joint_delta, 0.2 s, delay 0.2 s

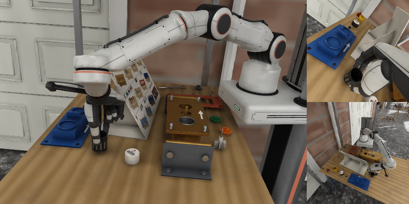R joints -29 67 43 -67 117 94, 704 229 64, 0 0 -100, -17 -99 0, 43, tips 22 34 176, 34 97 178, 8 97 178, -14 57 86, -30 57 77. Torso joints 575. Base. Camera 647 993 516, -13 -91 -40, -99 12 6

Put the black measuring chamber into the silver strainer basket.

R496407563480601508485t501516497i499492498m500492498r500501495l500502496 B500500500
